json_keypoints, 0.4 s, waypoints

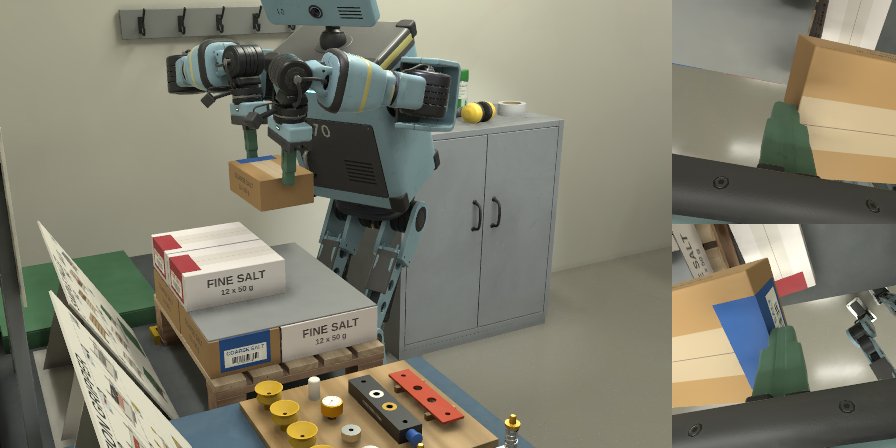R 511 58 1075, 6 11 -99, -51 -85 -13, 0. L 604 227 1072, -6 -10 -99, -49 -86 11, 0. Base. Camera 1761 1106 1453, -79 -53 -31, -55 83 -1
{"right": {"points": [503.1, 44.3, 1194.0, 515.9, 66.6, 1076.4, 505.7, 49.6, 1073.8]}, "left": {"points": [610.8, 238.7, 1191.1, 599.0, 218.1, 1073.0, 608.9, 235.4, 1070.8]}, "base": [0.0, 0.0, 0.000]}

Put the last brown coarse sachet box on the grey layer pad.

{"right": {"points": [504.0, 47.2, 1195.9, 518.1, 72.5, 1079.1, 507.9, 55.6, 1075.9]}, "left": {"points": [608.6, 233.1, 1192.8, 595.3, 209.6, 1075.5, 605.5, 226.8, 1072.6]}, "base": [49.3, 60.9, 0.000]}
